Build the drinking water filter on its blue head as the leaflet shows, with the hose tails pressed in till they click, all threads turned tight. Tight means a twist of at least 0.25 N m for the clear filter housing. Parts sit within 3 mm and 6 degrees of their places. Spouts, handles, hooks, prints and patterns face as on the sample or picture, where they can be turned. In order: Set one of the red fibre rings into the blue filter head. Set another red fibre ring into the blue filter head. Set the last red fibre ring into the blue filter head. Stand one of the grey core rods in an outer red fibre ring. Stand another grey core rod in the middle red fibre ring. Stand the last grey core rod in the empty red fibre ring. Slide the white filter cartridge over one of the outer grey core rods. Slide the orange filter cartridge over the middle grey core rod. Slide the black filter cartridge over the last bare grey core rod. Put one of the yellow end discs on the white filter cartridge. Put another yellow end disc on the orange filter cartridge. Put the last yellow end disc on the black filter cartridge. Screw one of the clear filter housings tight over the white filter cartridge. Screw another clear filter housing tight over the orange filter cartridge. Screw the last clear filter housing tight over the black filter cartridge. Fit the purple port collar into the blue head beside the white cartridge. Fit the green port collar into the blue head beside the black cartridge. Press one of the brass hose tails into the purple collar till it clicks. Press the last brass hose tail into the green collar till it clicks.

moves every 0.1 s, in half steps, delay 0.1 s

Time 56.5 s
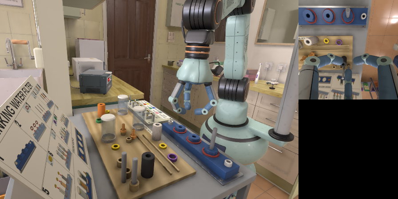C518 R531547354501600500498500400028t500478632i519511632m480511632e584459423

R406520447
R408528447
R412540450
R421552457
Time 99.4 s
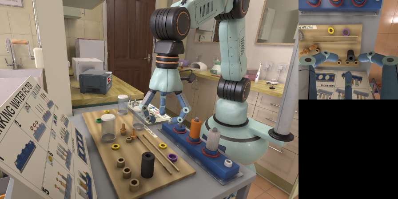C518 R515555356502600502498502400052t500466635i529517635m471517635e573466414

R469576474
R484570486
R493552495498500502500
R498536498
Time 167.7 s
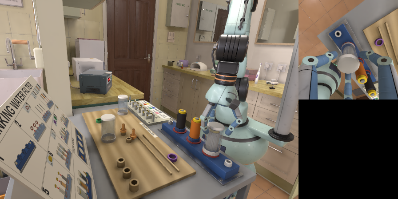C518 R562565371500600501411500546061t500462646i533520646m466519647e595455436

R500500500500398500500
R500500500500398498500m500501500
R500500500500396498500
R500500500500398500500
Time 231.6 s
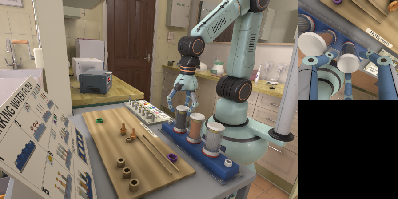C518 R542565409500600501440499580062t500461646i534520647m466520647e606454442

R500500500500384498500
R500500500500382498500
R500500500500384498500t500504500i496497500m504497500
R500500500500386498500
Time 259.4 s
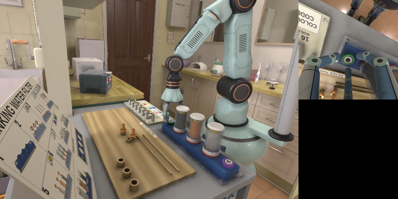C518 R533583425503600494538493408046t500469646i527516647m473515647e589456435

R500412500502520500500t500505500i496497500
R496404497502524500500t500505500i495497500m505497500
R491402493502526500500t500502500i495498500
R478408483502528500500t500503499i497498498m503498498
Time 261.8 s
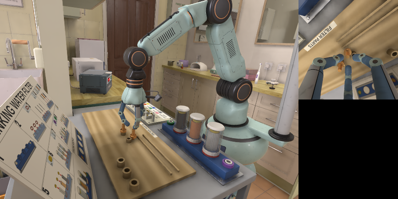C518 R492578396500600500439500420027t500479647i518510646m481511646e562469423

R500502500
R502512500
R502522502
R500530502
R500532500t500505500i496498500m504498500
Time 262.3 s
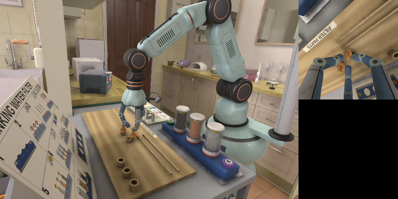C518 R492580396500600500439500420027t500479647i518510646m481511646e561470423

R500528500
R500520500t500505500i496498500m504498500
R500510500t500505500i496498500m504498500
Rt500505500i496498500m504498500
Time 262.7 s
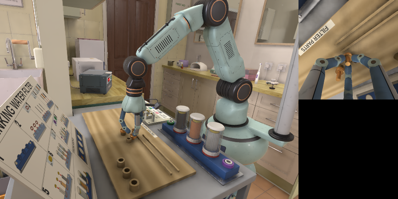C518 R492586396500600500439500420018t500483647i515509646m485509646e558471422

Rt500505500i496498500m504497500
Rt500505500i496498500m504497500
Rt500500499i500499500m502499500
Rt500505497i494496496m506497496
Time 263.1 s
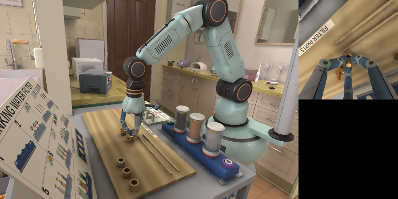C518 R492587396500600500439500420010t500488647i512507647m488507647e558472422

Rt500510494i488493492m512493492
Rt500514493i483491490m516491490
R500496500m514491491
R500484500m514491491
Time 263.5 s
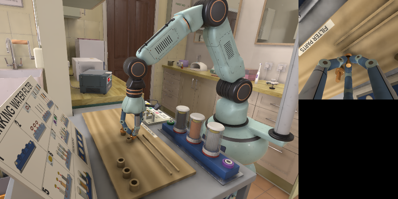C518 R492587396500600500439500420008t500489646i511506646m490506646e558472422

R500468500
R502448500
R504432499500498500500
R511416493500496500500
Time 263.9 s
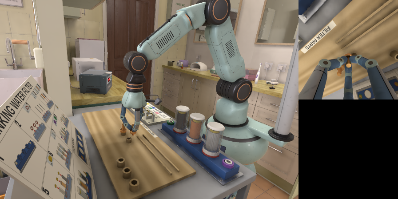C518 R492580396500600500439500420007t500489646i510506646m490507646e561469423

R520402489500494500500
R532402484500494498500
R545410478500494498500
R559422470500494500500
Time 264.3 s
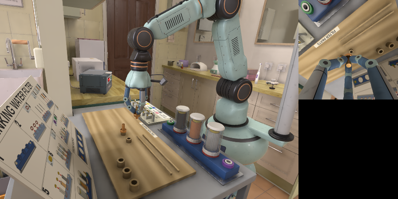C518 R497560394500600500443500418007t500489646i510506646m490507646e571463426

R572434463500494500500
R582448459
R587464455500496498500
R591476452500494498500
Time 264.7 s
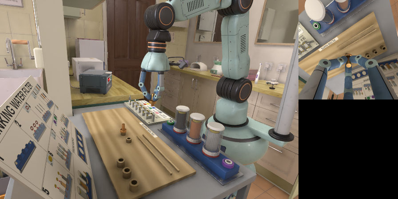C518 R512545386499600500446500416007t500489646i510506646m490507646e584458430

R593488452
R593496452500496498500
R593500452500496498500
R594500450498496498500
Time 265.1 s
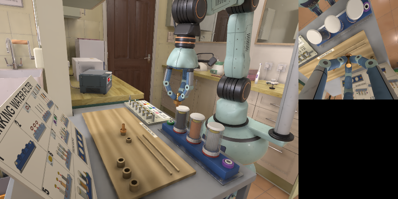C518 R532541376499600501449500414007t500489646i510506646m490507646e593455434

R594502450498496498500
R596506450500496498500
R594512450500494498500
R583536455498494498500
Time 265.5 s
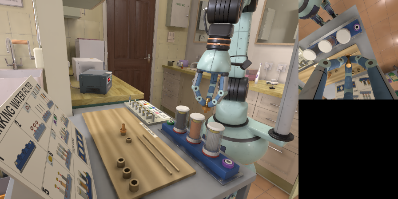C518 R553542365499600501451500413007t500489646i510506646m490507646e595455437

R568562463498494498500
R550586473
R531596482498496498500
R515592492498496500500
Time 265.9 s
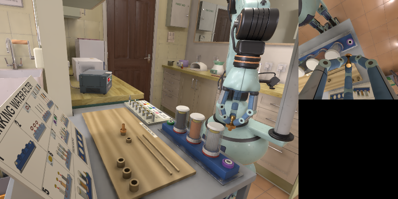C518 R568554357500600501455500411007t500489646i510506646m490507646e593455433

R506582499500496500500
R502558500
R500538500
R500518500
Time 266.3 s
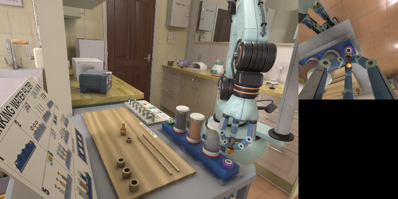C518 R570571356500600501457501410007t500489646i510506646m490507646e590458424

hold
hold
R500500500
R500504500
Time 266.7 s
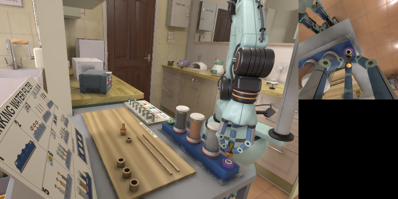C518 R570573356500600500457500410007t500489646i510506646m490507646e590458423

R502508500498498500500
R504510501498500502500t500512494i484491490m513490491
R504510501
R502510500
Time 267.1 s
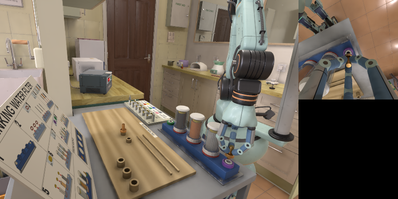C518 R571575356499600499457499410007t500489646i510506646m490506646e590458423

R500510502
R500510502498498502500
R502510500
R502510500
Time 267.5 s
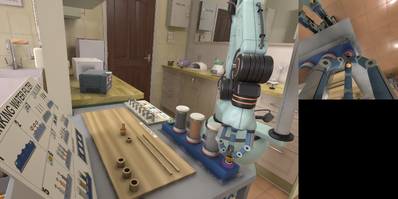C518 R571577356499600498458498409007t500489646i510506646m489506646e590458422

R500510500500500502500
R498510500
R500512500
R500512500
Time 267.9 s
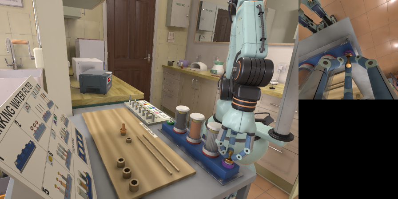C518 R571579356498600498458497409007t500489646i510506646m489506646e589459421

R500500500
hold
hold
hold
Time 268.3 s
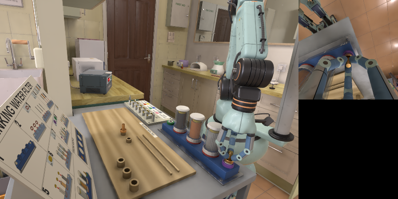C518 R571580356498600498458497409007t500489646i510506646m489506646e589459420

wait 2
R500506500
R500510500t500520488i477487483m523486484
R498514502t500528480i467481470m532481471
R498518500t500529480m533480471
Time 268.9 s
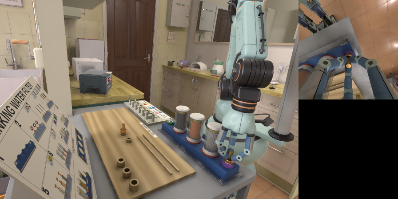C518 R571580356498600498458497409006t500490646i510506645m490506645e589459420

R500520500i467481470m532480471
R498522500m533481470
R498524500
R498522500500500500500
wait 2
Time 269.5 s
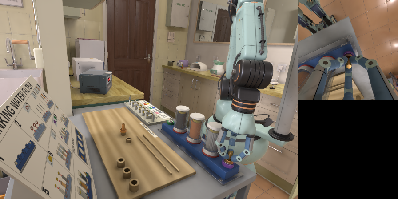C518 R571581356498600498458497409006t500491645i510506645m490506645e589459420

R498516500
R498510500
R498504500
R498498500
hold
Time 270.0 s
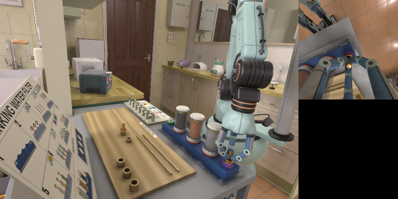C518 R571581356498600498458497409006t500490645i510506645m490506645e589459420

hold
R498496500
hold
R498496500
hold
hold
R500500500
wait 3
Rt500518489i478487484m522487484
R498496500t500503498i496497498m504497498
Rt500498500i501501500m499501500
R498496500t500497500i503502500m497502500
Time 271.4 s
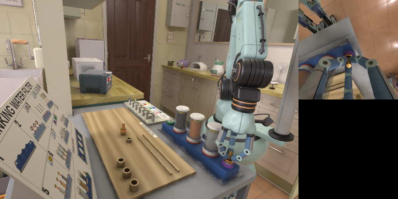C518 R571580356498600498458497409008t500489646i511506646m489506646e589459420

Rt500493500i506504500m494504500
Rt500491500i507504500m493504500
Ri505503501m495503501
Rt500497501
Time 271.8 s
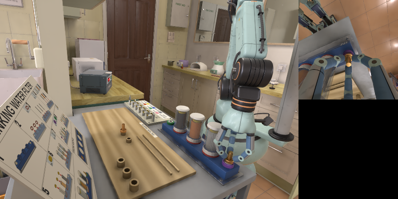C518 R571580356498600498458497409023t500480646i517510646m483510646e589459421

hold
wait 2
R500478500
R500452500
R500424502500498500500
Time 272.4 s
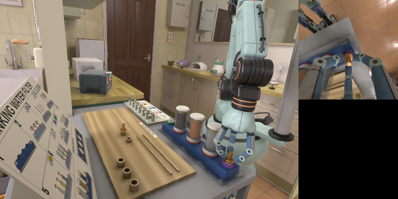C518 R571578356498600498458497409026t500479647i518511647m482511646e590458422

R495406503500496500500m499500500
R487398508500492498500
R474400515500490498500
R454416524502490500500
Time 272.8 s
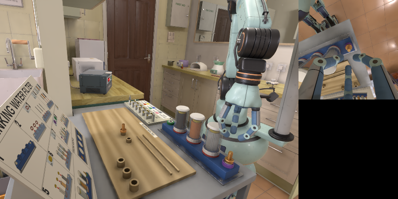C518 R569559357498600497461497408027t500479647i518511647m481511646e594455433

R435436535502490500500
R419462543502490498500
R409486548502490500500
R406498550502492500500
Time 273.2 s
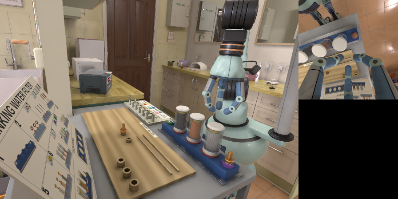C518 R556544364499600498469497405027t500479647i518511647m481511646e596454439

R404500550502492500500
R404502550502492502500
R404504552502492502500
R404504552502494500500
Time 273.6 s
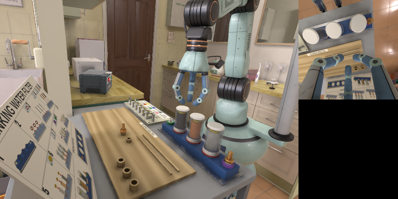C518 R538543374500600498474498403027t500479647i518511647m481511646e595455436

R404504550502494500500
R402510551502492502500
R404516550500492502500
R406522550502492502500
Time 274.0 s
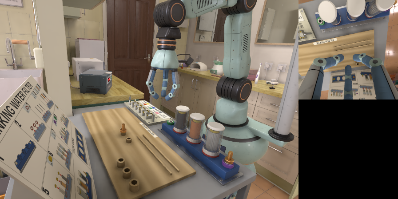C518 R517544385500600499479499402027t500479647i518511647m481511646e587457431

R409532548502492502500
R411544546502490500500
R417558543502490500500
R428574537502490502500
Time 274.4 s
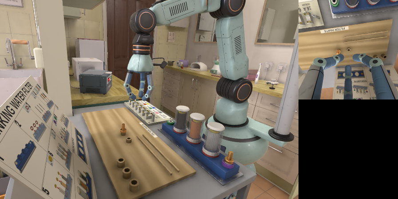C518 R495550398501600499487499401027t500479647i518511647m481511646e573462428

R444584529502490502500
R463586519502490502500
R478580511500490502500
R491560505
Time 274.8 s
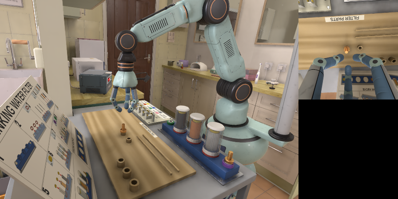C518 R482568404500600500494500400027t500479647i518511647m481511646e559470426

R498540502500498500500
R500520500502498500500
hold
hold
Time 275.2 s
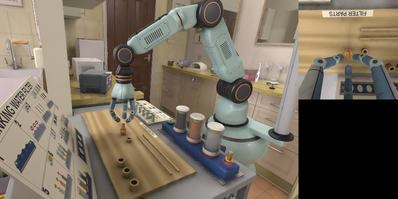C518 R481577405500600500498500400027t500479647i518511647m481511646e555473425

hold
R500510498
R500522498
R500532498
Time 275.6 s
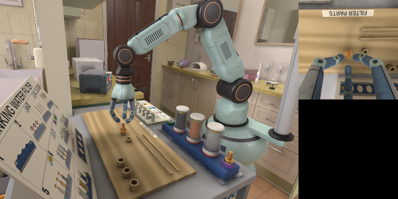C518 R481578405500600500498500400027t500479647i518511647m481511646e555473425

R500534500t500506500i496497500m504498500
R500528500
R498518500t500506500i495497500m504498500
R500508500t500506500i495497500m504497500
